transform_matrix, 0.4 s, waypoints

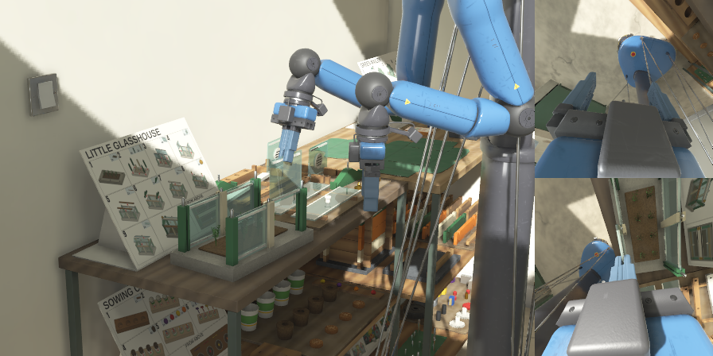R 398 4 234, 17 30 -94, 86 -52 -1, 3. L 211 251 216, 0 0 -100, 0 -100 0, 94. Base. Camera 301 1917 734, 7 -96 -28, -100 -7 1
right matrix: 0.488 0.856 0.173 0.398 0.803 -0.518 0.297 0.004 0.343 -0.006 -0.939 0.234; gripper: 0.003
left matrix: 1.000 -0.002 0.000 0.211 -0.002 -1.000 -0.001 0.251 0.000 0.001 -1.000 0.216; gripper: 0.094
base: 0.000 0.000 0.000

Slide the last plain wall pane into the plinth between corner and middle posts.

right matrix: 0.488 0.856 0.173 0.397 0.803 -0.518 0.297 0.004 0.344 -0.006 -0.939 0.189; gripper: 0.000
